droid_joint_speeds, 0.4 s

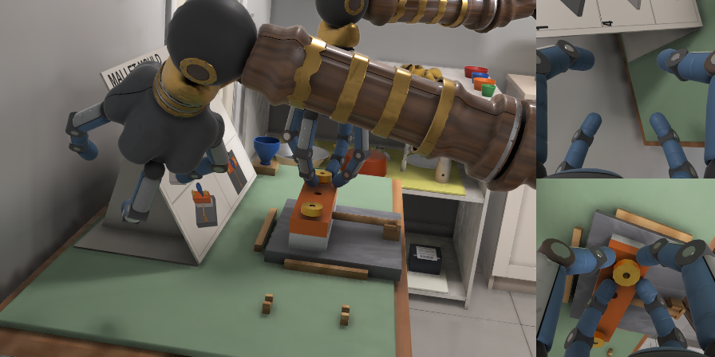R joints 39 40 -89 90 40 -90 -120, 621 -93 98, 1 -1 -100, -99 17 -1, 40, tips 0 -29 179, 30 0 178, 1 30 179, -30 0 179. L joints 26 8 -6 97 42 -77 13, 731 284 191, 59 -47 -65, -76 -60 -25, 99, tips 0 59 179, 59 0 179, 0 -59 179, -59 0 179. Torso joints 577. Camera 249 994 470, 38 -87 -32, -90 -42 8

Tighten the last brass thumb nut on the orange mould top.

[-0.03, 0.35, -0.36, 0.00, 0.33, 0.26, -1.61, 0.79, 0.000, 0.000, 0.000, 0.000, 0.000, 0.000, 0.000, 0.000, 0.000, 0.000, 0.000, 0.000, 0.00, 0.00, 0.00, 0.00, 0.00, 0.00, 0.00, 0.49, 0.000, 0.000, 0.000, 0.000, 0.000, 0.000, 0.000, 0.000, 0.000, 0.000, 0.000, 0.000, 0.000]
